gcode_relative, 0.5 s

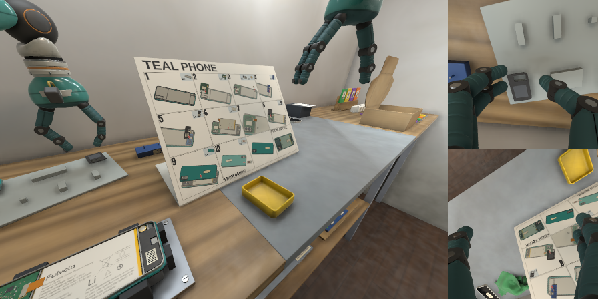R 510 -282 232, 0 0 -100, 0 100 0, 126, tips 0 -75 146, 12 74 147, -12 74 147. L 590 295 84, 0 -1 -100, -47 88 -1, 40, tips 0 29 145, 12 -28 147, -12 -28 147. Base. Camera 199 -12 227, 90 -12 -43, -13 -99 0

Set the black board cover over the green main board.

T2 G91 G1 X40.8 Y17.8 Z-19.9 A0.1 B0.2 C12.0 S40.2
